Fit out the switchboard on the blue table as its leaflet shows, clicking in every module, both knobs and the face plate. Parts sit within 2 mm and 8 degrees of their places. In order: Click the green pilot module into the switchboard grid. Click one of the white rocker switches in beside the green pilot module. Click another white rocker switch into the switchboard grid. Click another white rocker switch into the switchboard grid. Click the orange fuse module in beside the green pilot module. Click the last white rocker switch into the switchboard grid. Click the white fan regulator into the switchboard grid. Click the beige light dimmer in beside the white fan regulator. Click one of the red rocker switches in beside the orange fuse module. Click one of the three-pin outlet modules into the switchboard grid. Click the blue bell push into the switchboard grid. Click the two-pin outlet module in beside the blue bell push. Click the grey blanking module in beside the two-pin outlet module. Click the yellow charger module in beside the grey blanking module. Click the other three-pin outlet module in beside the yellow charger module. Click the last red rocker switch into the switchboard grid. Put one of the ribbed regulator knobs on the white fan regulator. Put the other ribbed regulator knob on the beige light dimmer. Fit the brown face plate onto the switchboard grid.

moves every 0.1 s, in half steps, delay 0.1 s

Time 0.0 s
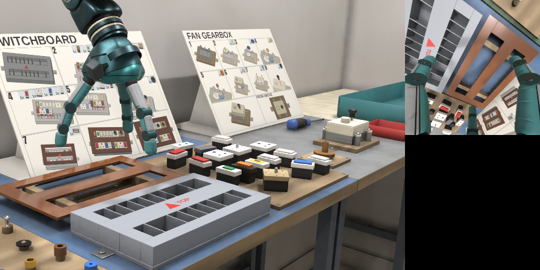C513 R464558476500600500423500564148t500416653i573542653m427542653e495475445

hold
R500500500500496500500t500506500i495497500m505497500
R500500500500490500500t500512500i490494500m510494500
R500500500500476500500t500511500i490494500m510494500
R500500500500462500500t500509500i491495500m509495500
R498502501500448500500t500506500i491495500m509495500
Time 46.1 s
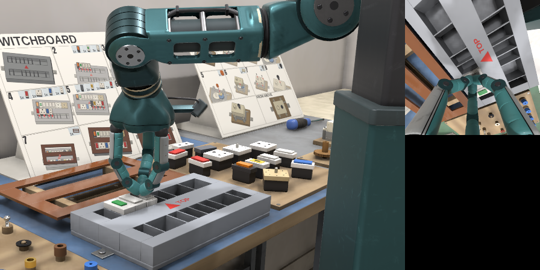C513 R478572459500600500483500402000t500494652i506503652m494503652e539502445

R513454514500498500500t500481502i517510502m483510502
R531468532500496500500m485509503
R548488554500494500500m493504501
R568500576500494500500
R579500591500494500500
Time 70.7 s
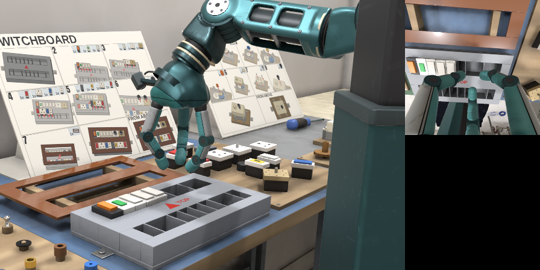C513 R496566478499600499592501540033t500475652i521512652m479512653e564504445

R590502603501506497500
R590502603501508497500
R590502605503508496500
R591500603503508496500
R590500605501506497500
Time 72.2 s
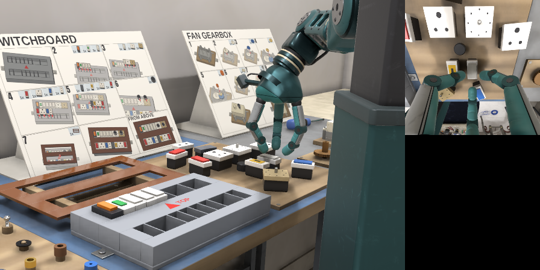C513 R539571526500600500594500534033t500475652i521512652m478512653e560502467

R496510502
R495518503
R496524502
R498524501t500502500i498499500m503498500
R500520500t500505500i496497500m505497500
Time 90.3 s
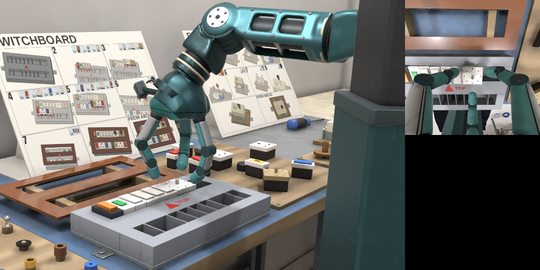C513 R492570474499600502594500535058t500463652i532519652m468519652e565504445

R500494500t500512500i490494500m510494500
R500498500t500510500i490494500m509495500
Rt500506498i492495497m508495497
Rt500501500i499499500m501499500
R500502500t500501500i499499500m501499500
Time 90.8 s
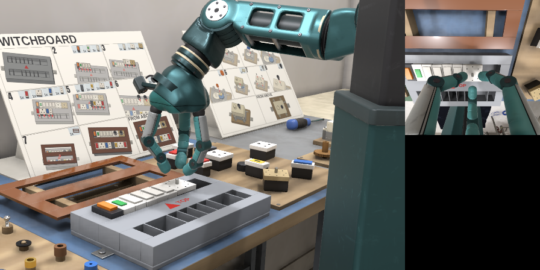C513 R491568474500600501594500535024t500481652i517510652m483510652e564504445

R500504500t500511496i487493494m512493494
R500506500t500501501i500500501m500500501
R500510500t500503499i496498499m504498499
R500514500t500495502i505503503m495503503
R500518500t500497501m497502502
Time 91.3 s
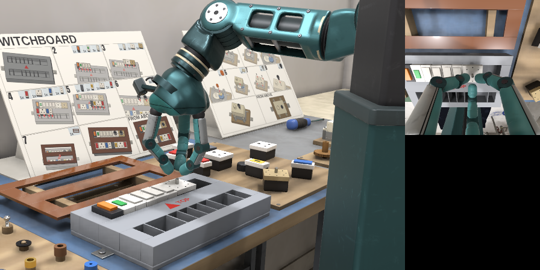C513 R491569474500600501594500535013t500485651i513507651m487507650e564504446

R500522500
R500524500
R500526500
R501524502
hold
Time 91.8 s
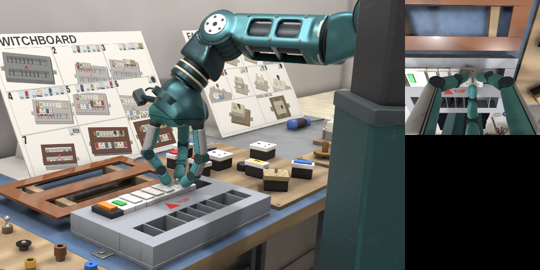C513 R491573474499600501594500535019t500483652i515509652m484509652e563504446

hold
R501508502t500501499i498499499m502499499
R503492501t500496500i503502500m498501500
R507468505t500486501i512507501m488507501
R516446510500498500500t500479501i519511501m482511501
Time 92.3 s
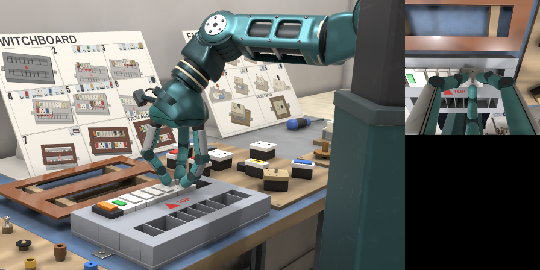C513 R491573474500600500594500535019t500482651i515509651m484509651e563505446

R542458522500494500500t500483501i516509501m484509501
R567482537500490500500t500491500
R589498555500488500500
R603502566499490498500
R612502572501492497500
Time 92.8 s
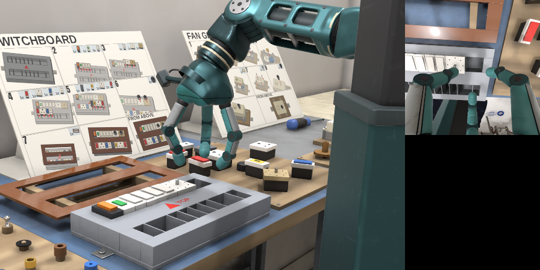C513 R504565482499600500591501541062t500461653i534519653m466520652e567504442

R614504572
R606516564
R593530555
R566530541
R542520527
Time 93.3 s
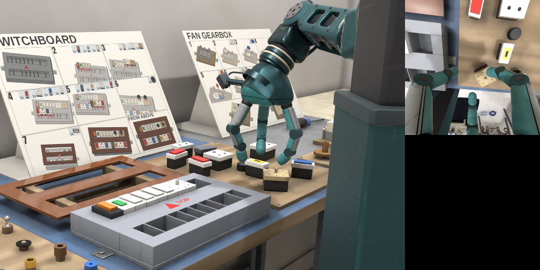C513 R531568498499600500590501544063t500460652i534520653m466520652e563504442

R518510514
hold
hold
R502500499500500500500
hold
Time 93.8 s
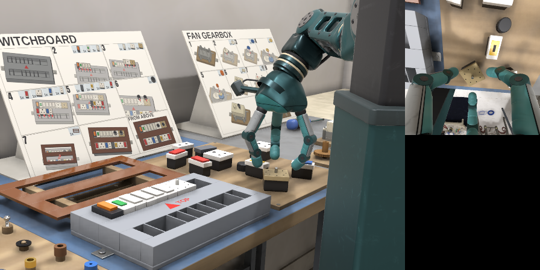C513 R536571502500600501590500544063t500460652i534520653m466520652e562504445

R500500500
hold
hold
R500500500500510500500
R500500500500522500500
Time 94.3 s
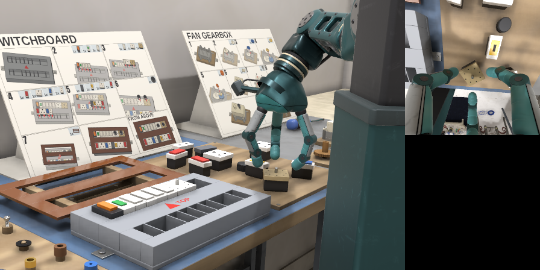C513 R536571502500600501591500542063t500460652i534520653m466520652e562504444

R502500499500542500500
R500500500500562500500
R500500500500582500500
R500500500500590500500
R499500498500586500500
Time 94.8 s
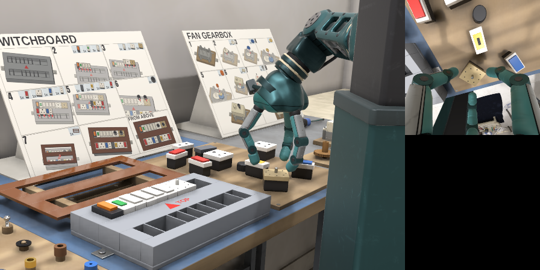C513 R537571502500600500600500493063t500460652i534520653m466520652e563504438

R499500498500576500500
R500500500502554499500
R500500500503534501500
R500500500503516501500
hold
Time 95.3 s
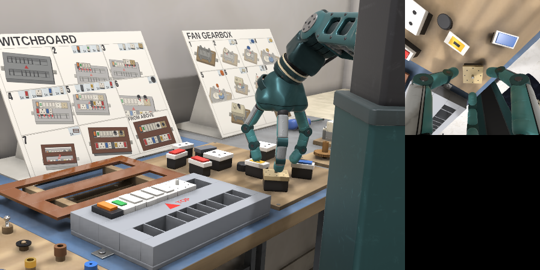C513 R536571502500600500584500445063t500460652i534520653m466520652e566503429

hold
hold
hold
R500510500497500499500
R500520500
R500526500
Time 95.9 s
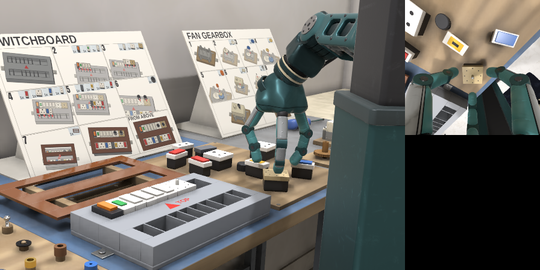C513 R537573502500600499583499445063t500460652i534520653m466520652e566503429

R502526499t500503500i497499500m502499500
R502520499t500508500i493496500m507496500
R500512500t500502500i498499500m502499500
Rt500506499i492495498m508495498
Rt500510497i486492495m513493495
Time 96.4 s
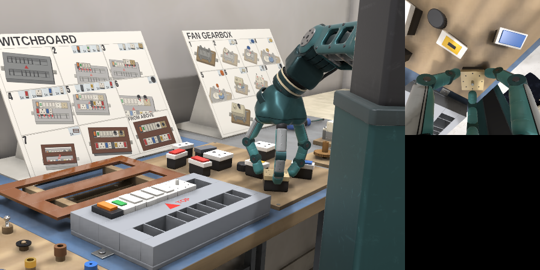C513 R537577502500600499583499445053t500465652i530517652m470517652e566503430

R500502500t500514496i483490494m516491494
Rm511493496
hold
Rm509494497
hold
hold
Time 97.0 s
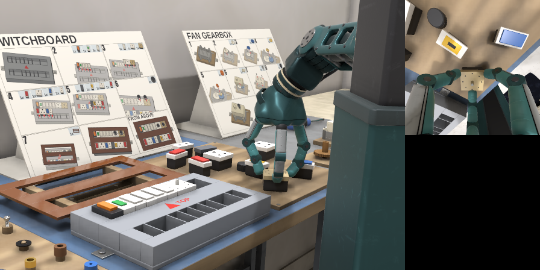C513 R537578502500600499583499445047t500466652i529517652m475514651e566503430

R500486500
R500470500
R500450500
R497436499500498500500
R482440491500488500500i485490494
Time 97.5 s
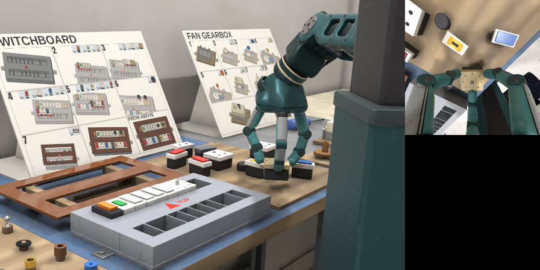C513 R537570502500600499583500445047t500466652i529517652m475514651e566503429

R463456482500472500500i485490494m509494496
R436476469500452500500i485490494m509494496
R414490459498434501500i486490494m509494496
R399498451498424501500i486489494m509494496
R393502447498422501500i486489494
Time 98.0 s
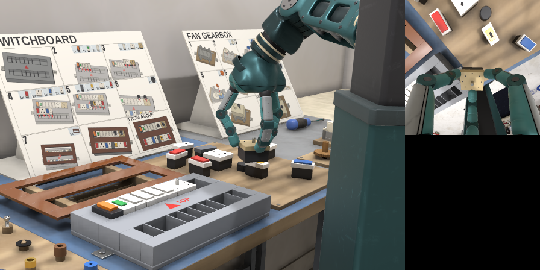C513 R522562494501600500598499480047t500466652i529516652m475514651e569503431

R398514449499428503500i486489494
R410522457499440503500i486489494
R436522469498458501500i486489494m509494496
R460516481496474502500i486489494m509494496
R482508491i486489494m509494496
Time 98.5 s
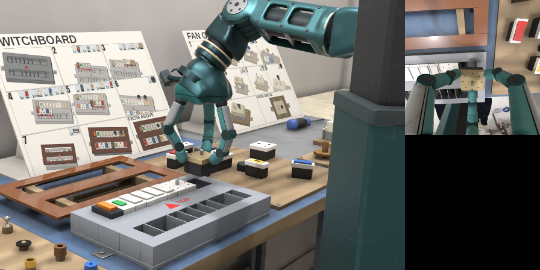C513 R500566484501600500594499533047t500466652i529516652m476514650e564504445

R495502498499496503500t500513496i486489495m509494497
Ri486488495m509494497
Ri486488494m509494496
Ri486488494m509493496
Ri487488494m509493496
Ri487488494m509493497
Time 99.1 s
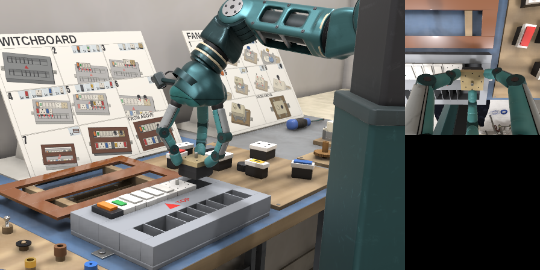C513 R499567483500600499594500535047t500466652i529516652m476514651e564504445

Ri487488494m509493497
Ri487488494m509493497
Ri487487494m509493496
Ri487487494m509493496
R499506498i487487494m509493496
R501512497503500501500i487487494m509493496
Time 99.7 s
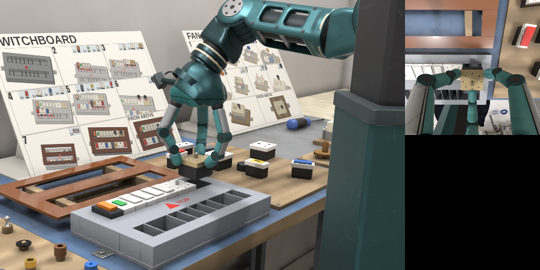C513 R499567483500600499594500535047t500466652i528516652m475514651e564504445

R502516499i487487494m509493496
R502518499i487487494m508493496
R500518500i487487494m508493496
R498516501i487487494m508493496
R499512503i487487494m508493496
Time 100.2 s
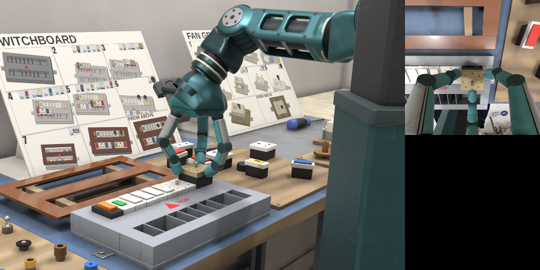C513 R499571483500600501594500535047t500466652i529516652m476514651e564504445

R500510500i487487494m508493497
R500506500i487487494m508493497
Rt500513495i487487494m508493497
Ri487487494m508493497
Ri487486494m508493497
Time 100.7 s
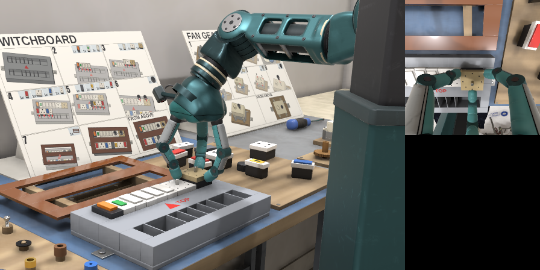C513 R499573483500600501594500535047t500467652i529516652m475514651e564504445

Rt500510497i490490496m506495498
Rt500503499i497496499m502498499
Rt500499500i501500500m499500500
Rt500499500
Rt500499500i501501500m498501500
Rt500498500i502501500m498501500
Rt500497500i503501500m497502500
hold
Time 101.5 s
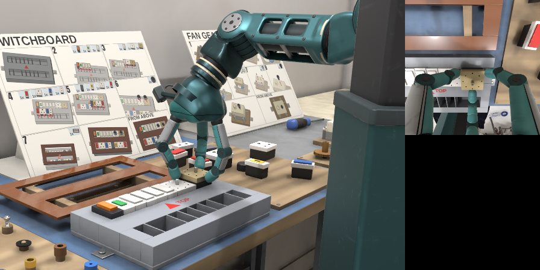C513 R499573483500600501594500535052t500464652i531518652m473516651e564504445

Rt500499500m496503501
Rm496502501
R500498500m496502501
R500490500
R502482499t500502500i497499500m502499500
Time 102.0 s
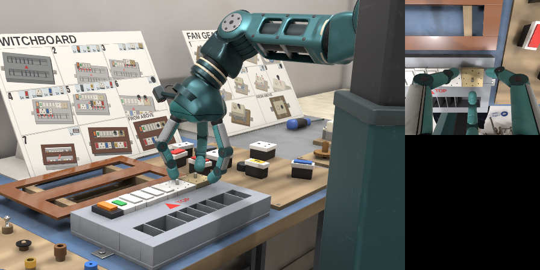C513 R499573483500600501594500535060t500462652i533519653m468519652e564504445

R502480499t500508500i493496500m508496500
R500484500499500498500t500511500i490494500m510494500
Rt500511500i490494500m510494500
R498496501t500511500i489494500m510494500
R498498501t500502500i496498499m504498499
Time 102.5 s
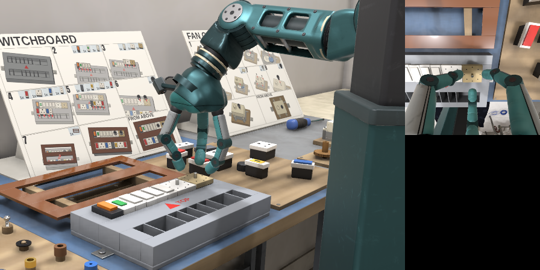C513 R499569483500600500594499535039t500472652i524514653m476514652e564504445

Rt500510496i486492493m514492493
R499500498t500503500i497498500m503498500
R499504498
R500506500t500500502
R500506500t500508497i490494495m510494495
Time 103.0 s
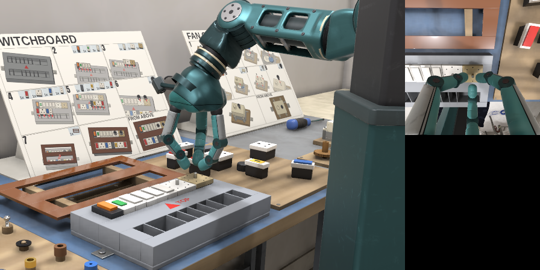C513 R499569483501600500594499535020t500480652i516509652m485509652e564504445

R500510500t500501500i500500501m499500500
R500514500i502501501
R500518500
R500518500
R500522500
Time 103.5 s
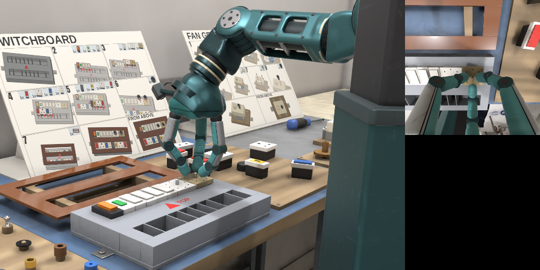C513 R499572483501600500594499535019t500482652i515509652m485509652e563504445

R502524499
R502524499
Rt500504499i494497498m506497498
Rt500509496i488493494m512493494
Rt500515493i481489489m519489489
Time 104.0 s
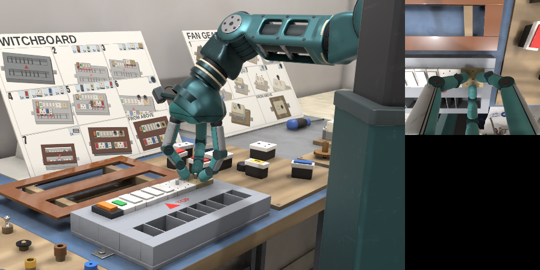C513 R499574483499600500594501535016t500484651i513508651m486508651e563504446

R507516501i485491490
R509502500t500502499i493496496m507496496
R507484501t500487504i506503502m495503502
R503460507500502500500t500481506i514508505m486508505
R499444516500506500500t500483505i516509505m484509505
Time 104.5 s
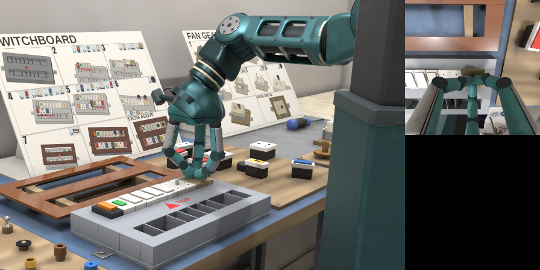C513 R499573483500600500594500535004t500490648i509505648m491505648e563505445

R493460541500514500500i511506503m489506503
R487484566500522500500
R481498595500528500500
R478500617499532498500
R478500626500532500500
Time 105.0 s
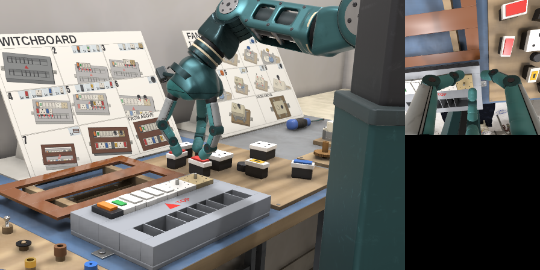C513 R497566496500600500598500521038t500473653i523513652m476514652e558504451

R478502626502530499500
R480516612502526499500
R484528596502520499500
R490528567503514501500
R492518544503508501500
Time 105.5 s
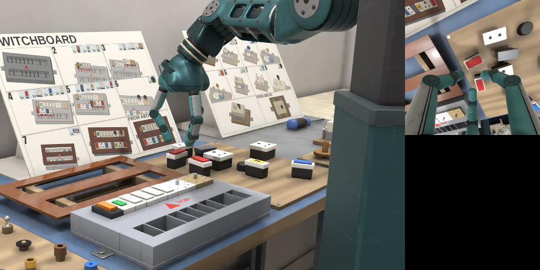C513 R492569526501600499600499496038t500473653i523514652m476514652e545499472

R496510520
hold
hold
hold
hold
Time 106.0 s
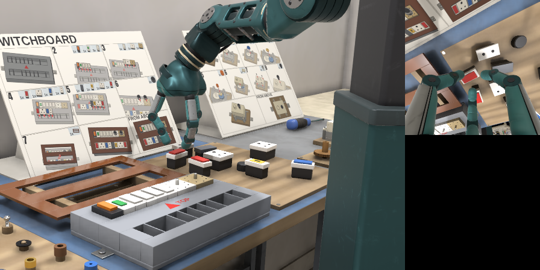C513 R491571532500600500600500493038t500473653i523514652m476514652e543497477

R500510500
R500520500498502501500
R500526500
R501524502t500503500i498499500m502499500
R500520500t500505500i496497500m504498500
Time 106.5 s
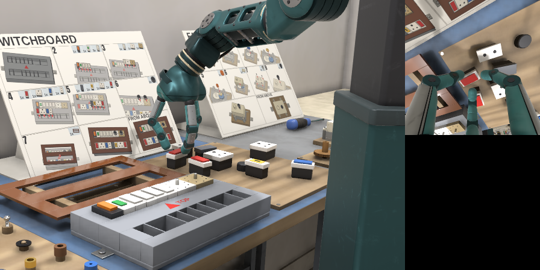C513 R491575532500600500600500492038t500473653i523514652m476514652e542496478

R500512500t500505500
Rt500505500i496497500m504498500
Rt500505500i496497500m504498500
R500500500m504498500
Rt500503498i496498498m504498498
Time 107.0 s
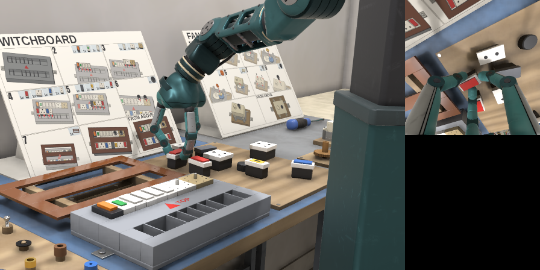C513 R491577532500600500600500492026t500480653i519511653m481511653e541496479

Rt500508496i490494495m510494495
Rt500512494i484491491m515491491
R500498500t500513494m516491491
R500486500m515491492
R500470500i488493493
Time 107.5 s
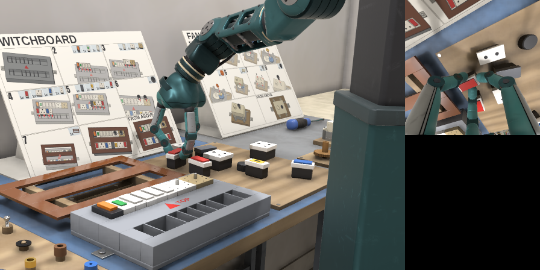C513 R491577532500600500600500492022t500481652i515509651m482510651e541496479

R501450497
R501438493500498500500
R499442479500492500500
R495456458500486500500
R493476426499476498500
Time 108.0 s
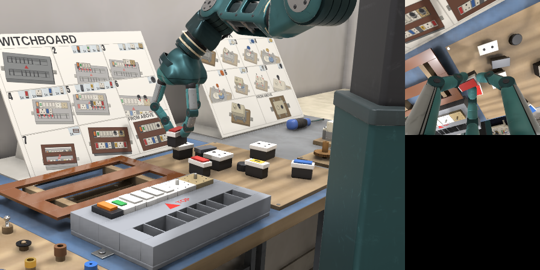C513 R490563528499600500600501497022t500481652i515509651m482510651e545499472

R490492401499466498500
R488500379500458500500
R487500371498452501500i489493494m514490492
R490500367498448501500m514490492
R488500368498446501500m514490492
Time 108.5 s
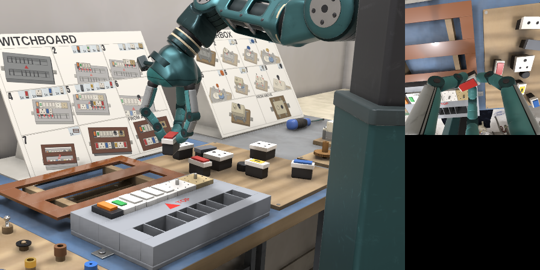C513 R488562501500600500596500530022t500481652i515509651m482510651e550503460

R488502368497444499500m514490492
R486500369497442499500m514490492
R486500369498438501500m514490492
R487500367498436501500m514489492
R487500367498436501500m514489492
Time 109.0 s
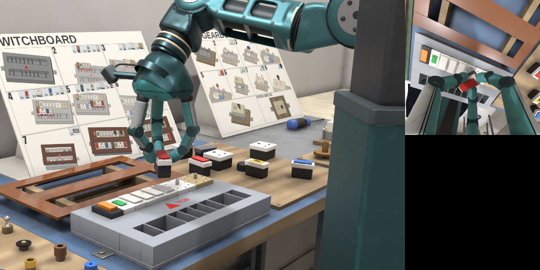C513 R484562467500600501568500573022t500481652i515509651m482510651e555504450

R486502369498436501500m514489492
R488512382497442499500m513489492
R488522397497450499500m513489493
R491522427498466501500i489493495m513489492
R494516454498478501500i489493495m513489492
